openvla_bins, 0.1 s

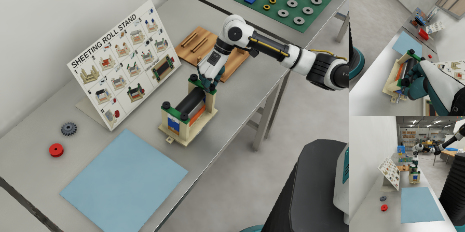R 130 -103 1392, 1 57 82, -71 58 -40, 9, tips 15 31 124, 16 66 125, 7 44 68, -9 40 60, -21 40 54. Base. Camera 1233, 0 -57 -82

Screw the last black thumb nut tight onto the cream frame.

128 128 128 128 148 158 0 128 128 128 128 128 128 128 128 127 128 128 128 128 128 128 128 128 128
